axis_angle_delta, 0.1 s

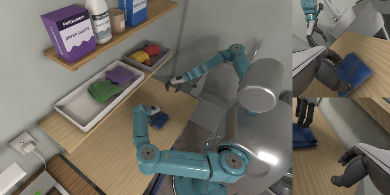R 509 -189 964, 14 7 -99, 87 46 15, 42, tips 15 18 124, 21 75 125, 4 76 125. L 493 58 928, -2 -11 -99, 14 98 -11, 61, tips 15 -9 124, 22 -85 125, 4 -85 125. Base. Camera 229 590 1787, 36 -56 -75, -82 -57 3

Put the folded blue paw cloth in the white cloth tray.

right position: 0.0 0.0 0.0; gripper: 4.3; thumb: 0.0 0.0 0.0; index: 0.0 0.0 0.0; middle: 0.0 0.0 0.0
left position: 0.2 0.3 -0.2; rotation: -0.45 0.04 0.89 5.6; gripper: 6.1; thumb: 0.0 0.0 0.0; index: 0.0 0.0 0.0; middle: 0.0 0.0 0.0
base: 0.0 0.0 0.0
